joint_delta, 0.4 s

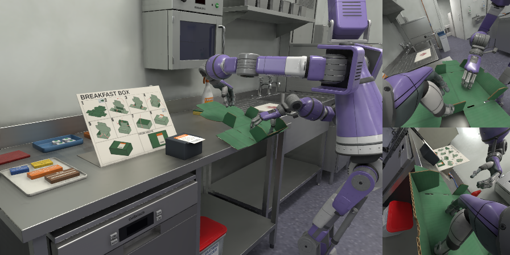R joints 29 30 -45 125 10 -61 9, 410 -19 918, 35 0 -94, 67 71 24, 80, tips 15 -1 124, 21 93 125, 4 96 125, -12 94 122. L joints 107 22 -102 45 140 -83 -68, 542 99 1064, -27 -1 -96, 0 100 -1, 31, tips 15 -24 124, 21 -70 126, 4 -70 125, -12 -71 122. Torso joints 502. Base. Camera -329 1393 1344, 64 -73 -26, -75 -66 1

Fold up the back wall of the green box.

R451506498501406576505497t500502500i500500500m500499500r500500500 L499497500493500497498499t500499500i500500500m500499500r500500500 B500500500
